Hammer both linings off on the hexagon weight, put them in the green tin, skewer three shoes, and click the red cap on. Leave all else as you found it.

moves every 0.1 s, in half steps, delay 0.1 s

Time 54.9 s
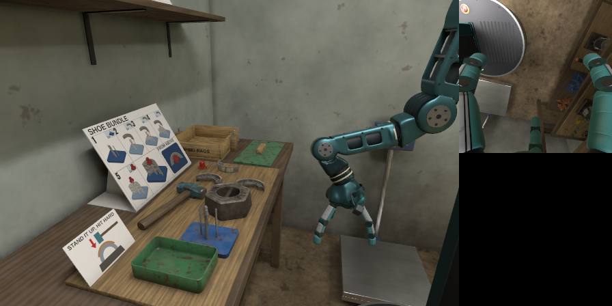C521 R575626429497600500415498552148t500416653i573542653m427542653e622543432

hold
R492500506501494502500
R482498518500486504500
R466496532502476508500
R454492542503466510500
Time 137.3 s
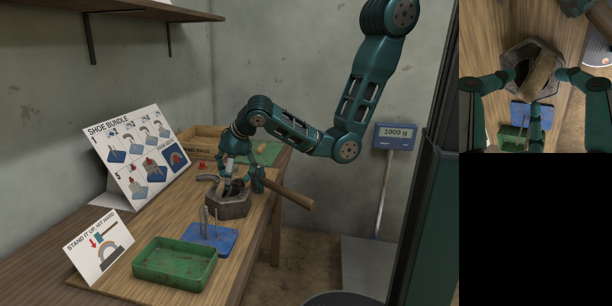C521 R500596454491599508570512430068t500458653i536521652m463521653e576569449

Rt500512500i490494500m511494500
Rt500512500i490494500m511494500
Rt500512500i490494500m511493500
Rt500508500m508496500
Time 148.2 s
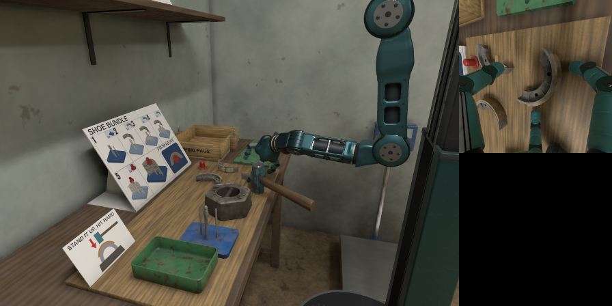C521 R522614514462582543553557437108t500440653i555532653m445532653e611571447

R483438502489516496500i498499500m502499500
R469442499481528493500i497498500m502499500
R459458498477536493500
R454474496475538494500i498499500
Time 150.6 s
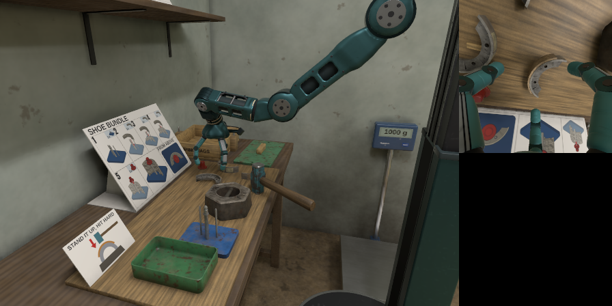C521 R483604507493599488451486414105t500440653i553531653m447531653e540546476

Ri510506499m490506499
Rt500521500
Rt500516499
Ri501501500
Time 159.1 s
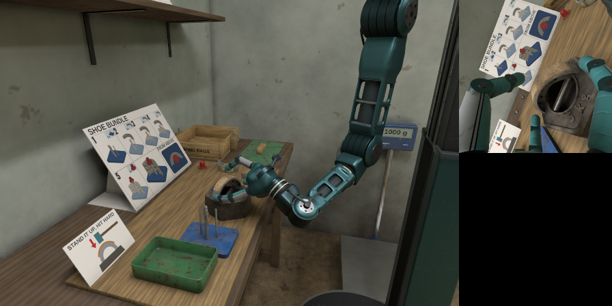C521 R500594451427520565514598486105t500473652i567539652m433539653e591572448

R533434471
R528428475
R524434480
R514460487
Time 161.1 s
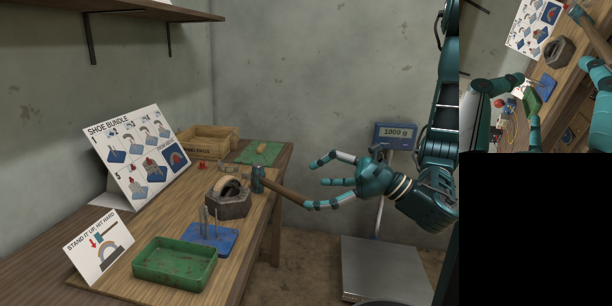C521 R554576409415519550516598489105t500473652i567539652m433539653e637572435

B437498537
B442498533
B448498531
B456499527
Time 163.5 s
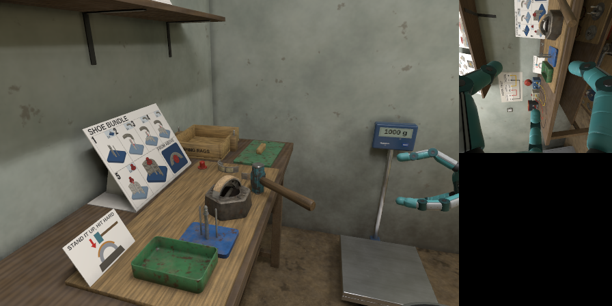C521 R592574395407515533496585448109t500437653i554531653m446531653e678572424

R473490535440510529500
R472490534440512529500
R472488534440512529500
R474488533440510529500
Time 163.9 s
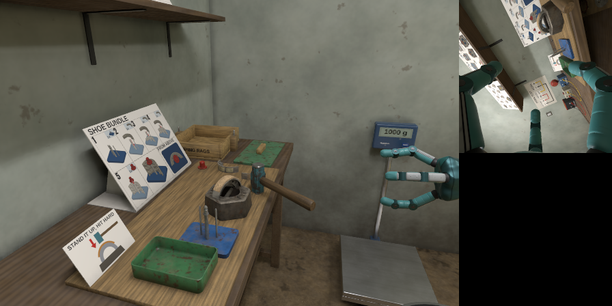C521 R587572403407510535475551418109t500437653i554531653m446531653e676572422

R474490533440510529500
R473488531441512530500
R473488531441512530500
R474490530440512529500
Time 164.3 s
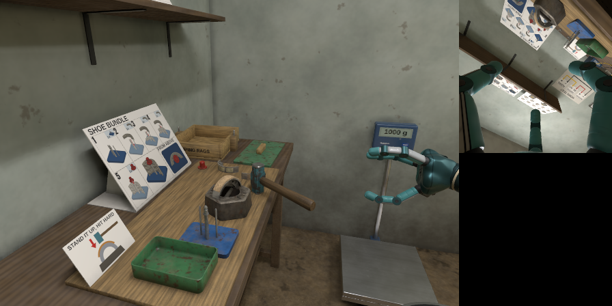C521 R581569410408504539462505408109t500437653i554531653m446531653e672571420

R476488529440512529500
R477486526442514528500
R477488526442514528500
R477488526441514526500
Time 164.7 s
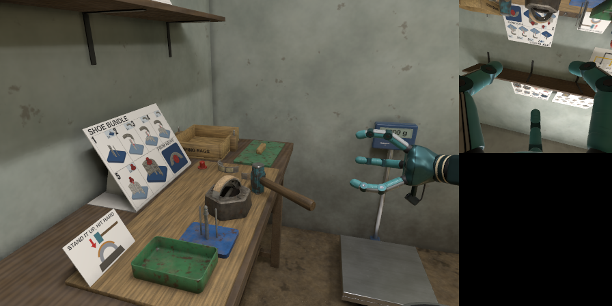C521 R576567416411503546457457420109t500437653i554531653m446531653e669571418

R479486526441516526500
R481484525441516526500
R480484523441516526500
R482482522441518526500
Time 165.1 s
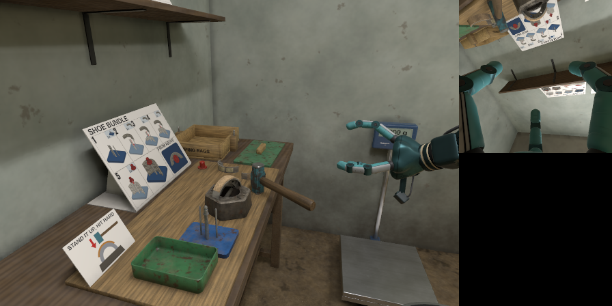C521 R571564422416507554463420452109t500437653i554531653m446531653e665570417

R482482522441518526500
R484482521441518526500
R484480521441518524500
R484478521441518524500
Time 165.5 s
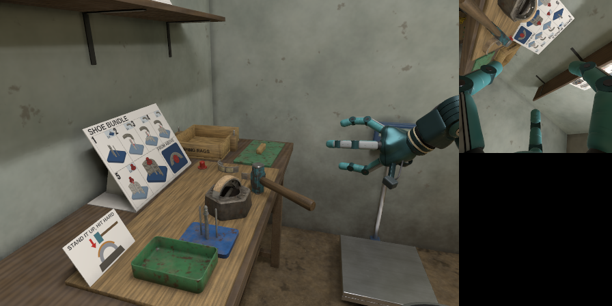C521 R568560427422517560477403496109t500437653i554531653m446531653e659569417

R486478522441520524500
R486476522440520522500
R488474521442518521500
R488470521441520520500
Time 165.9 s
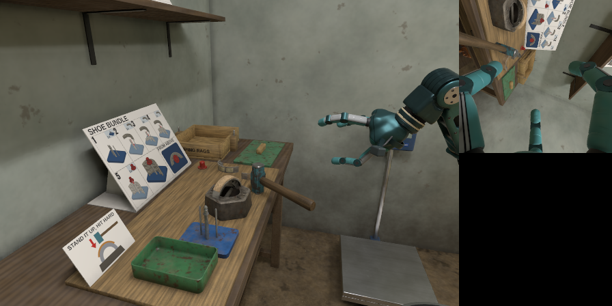C521 R565556431426531561496409541109t500437653i554531653m446531653e653567419

R491468522441520520500
R491466522438520519500
R491466522437520517500
R493462523439520516500
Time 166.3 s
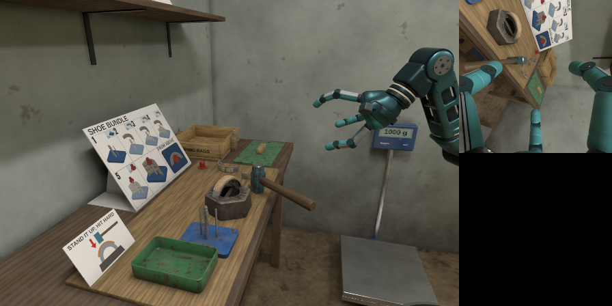C521 R563549436430546554517437576109t500437653i554531653m446531653e646565423

R496460524438520514500
R496456524437520512500
R496454524437520512500
R499454525437518512500
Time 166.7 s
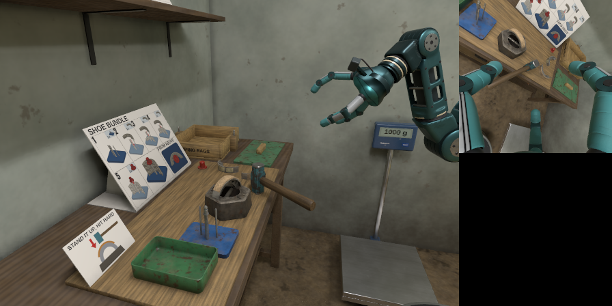C521 R562541440431561539534480592109t500437653i554531653m446531653e638561430

R500454524437518512500
R500454524436518511500
R500454524438518510500
R500456524438518510500
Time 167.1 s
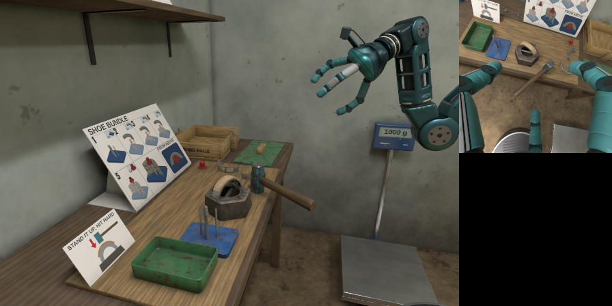C521 R562531445430569518546525585109t500437653i554531653m446531653e634558441

R502458523440516509500
R501466520452514507500
R500476513467510505500
R500488504484506503500
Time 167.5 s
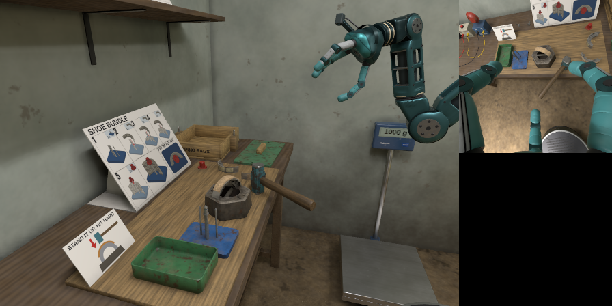C521 R562523449427568499552558563109t500437653i554531653m446531653e634556450

R500496500495502503500
hold
hold
hold
R500504500
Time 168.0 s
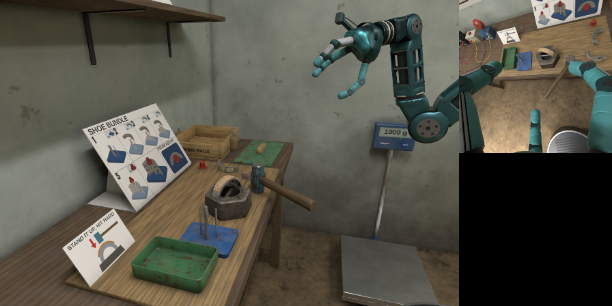C521 R562522449426567497552561559109t500437653i554531653m446531653e635556451

R500512500e498510501
R500520500e496520502
R500526500e496526502
R500534500e498532501
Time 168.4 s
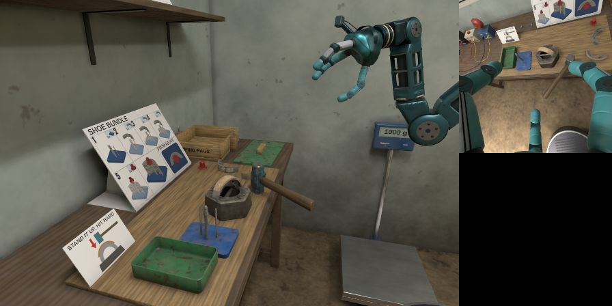C521 R562524449426567497552561559109t500437653i554531653m446531653e635558451

R500542500e500540500
R500548500e504546498
R500554500e509548496
R500552500e507548497
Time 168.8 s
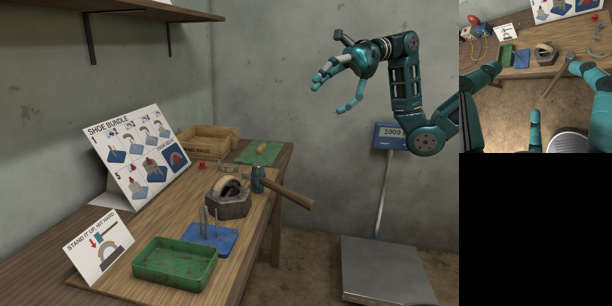C521 R562533449426567497552561559109t500437653i554531653m446531653e636567451

R500544500e500542500
R500542500e496540502
R500546500e500544500
R500546500e500544500
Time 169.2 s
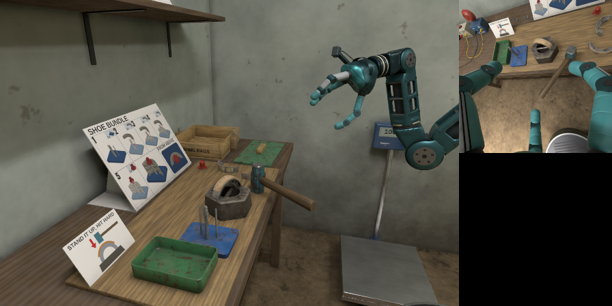C521 R562543449426567497552561559109t500437653i554531653m446531653e636577450

R500544500e500544500
R500542500e498540501
R500542500e500542500
R500542500e498540501
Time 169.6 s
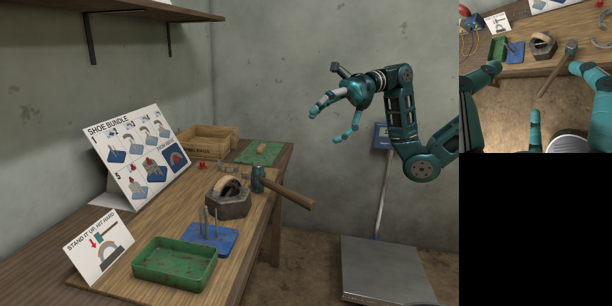C521 R562553449426567497552561559109t500437653i554531653m446531653e637586450

R500544500e500542500
R500542500e498542501
R502544499e500542500
R502542499e498542501
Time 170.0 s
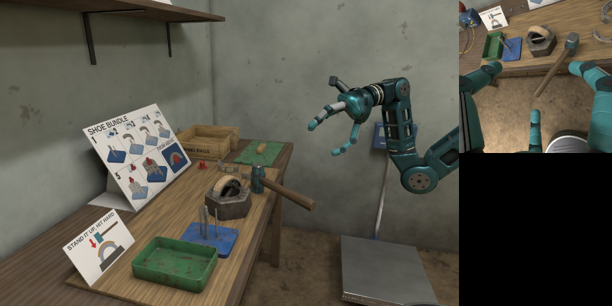C521 R562562449426567497552561559109t500437653i554531653m446531653e637596450

R500544500e498542501
R500544500e498542501
R500544500e500544500
R500544500e500542500
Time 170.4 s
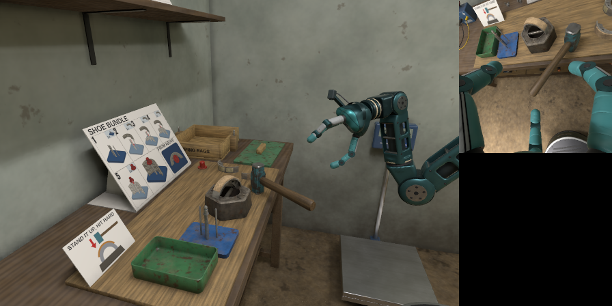C521 R562572449426567497552561559109t500437653i554531653m446531653e637605450

R500544500e500542500
R500542500e498542501
R500544500e498542501
R500544500e498544501
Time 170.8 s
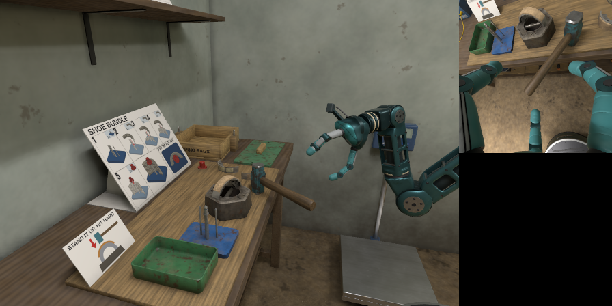C521 R562581449426567497552561559109t500437653i554531653m446531653e637614450

R500546500e500544500
R500544500e500542500
R500542500e498540501
R500540500e496540502
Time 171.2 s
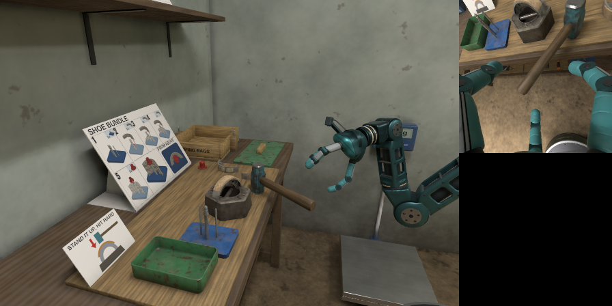C521 R562591449426567497552561559109t500437653i554531653m446531653e637624450

R500538500e495540503
R500532500e489536505
R500524500e491526504
R500516500e496516502
